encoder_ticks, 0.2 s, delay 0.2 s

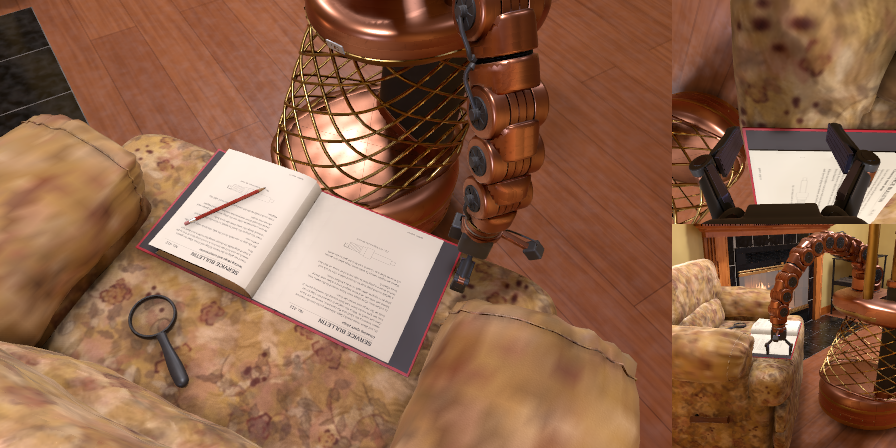R joints -73 24 -3 17 2 13 132, 193 585 511, 1 -1 -100, 81 58 0, 96. Torso joints 423. Camera 668 882 1369, -31 -48 -82, -85 52 1
1218,2319,2012,2243,2072,2201,3546,96,423

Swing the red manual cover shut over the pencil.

1220,2332,2010,2233,2072,2198,3554,96,423
